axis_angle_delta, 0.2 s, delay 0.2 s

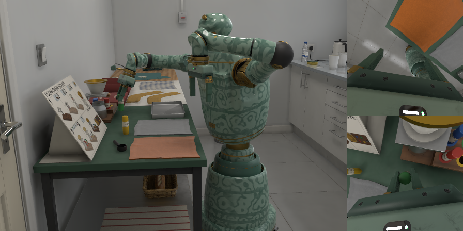R 570 -235 119, 44 1 -90, 2 -100 -1, 27. L 418 332 214, 0 0 -100, 0 -100 0, 110. Base. Camera 1085 1500 492, -41 -87 -25, -90 43 -2

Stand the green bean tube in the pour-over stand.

right position: -1.7 -10.6 2.4; rotation: -0.06 0.20 -0.98 1.5; gripper: 1.5
left position: 0.0 0.0 0.0; rotation: 0.77 -0.63 0.03 0.1
base: 0.0 0.0 0.0
